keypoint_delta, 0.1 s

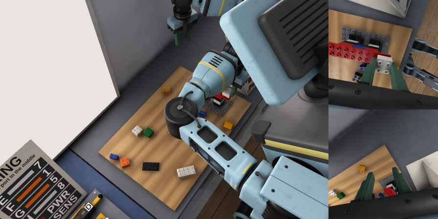R 29 805 877, 0 100 0, 84 0 55, 41. L 200 887 668, 0 100 -1, 78 -1 -63, 31. Base. Camera 1741, -5 83 55, 100 6 0

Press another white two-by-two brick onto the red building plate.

L500505500477500519523500481 B500500500
